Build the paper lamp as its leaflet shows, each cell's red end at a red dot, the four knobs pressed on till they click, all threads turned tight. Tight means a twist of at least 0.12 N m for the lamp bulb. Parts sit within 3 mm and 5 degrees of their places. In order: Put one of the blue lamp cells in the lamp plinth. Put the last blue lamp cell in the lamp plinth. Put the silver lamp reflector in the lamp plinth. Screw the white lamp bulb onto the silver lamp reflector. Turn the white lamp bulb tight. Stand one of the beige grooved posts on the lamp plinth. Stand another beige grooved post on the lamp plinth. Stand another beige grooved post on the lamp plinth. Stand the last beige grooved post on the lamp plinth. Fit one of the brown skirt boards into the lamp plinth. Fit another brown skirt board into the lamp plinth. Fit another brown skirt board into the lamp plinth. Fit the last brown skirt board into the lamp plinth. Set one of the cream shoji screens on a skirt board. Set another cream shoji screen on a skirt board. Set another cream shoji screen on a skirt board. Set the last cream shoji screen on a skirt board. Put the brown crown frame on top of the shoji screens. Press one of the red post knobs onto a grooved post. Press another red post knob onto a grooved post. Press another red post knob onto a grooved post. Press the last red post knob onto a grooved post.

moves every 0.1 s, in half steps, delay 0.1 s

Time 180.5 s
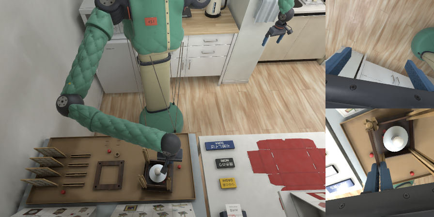C555 R505721320500600500400500508004e389664373 L699712537500600500403500476110e649547579

R499540501
R497558503500502497500
R497564503499502496500
R500568503499500493500
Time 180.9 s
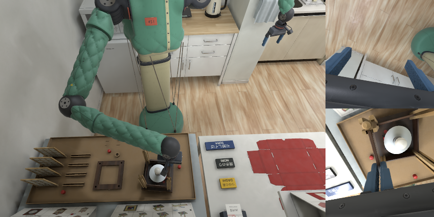C555 R505733320501600499400501509005e389670375 L699712537500600500403500477110e649547579

R499572501499500490500
R499572501499500490500
R497574503498500491500
R499568501
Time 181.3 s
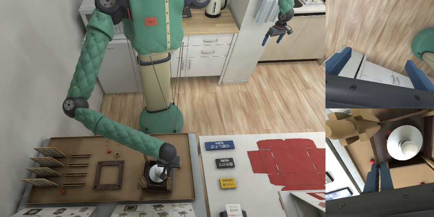C555 R505751321507600499401508509005e389677379 L699711537500600500403500476110e649547579

R499566501499500496500
R500566503
R500560503
R499546501
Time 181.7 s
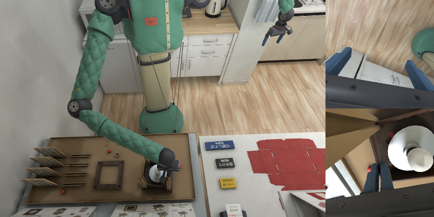C555 R505765321508600498401508509005e392683382 L699712537500600500403500477110e650547579

R499534501
R499524501
R499516501
R499508501
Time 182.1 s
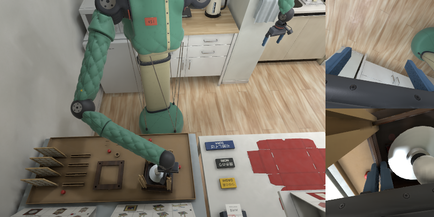C555 R505771321509600498401509509005e393686383 L699712537500600500403500477110e650547579

hold
hold
R499500501500500500510
R499500501500500500509
hold
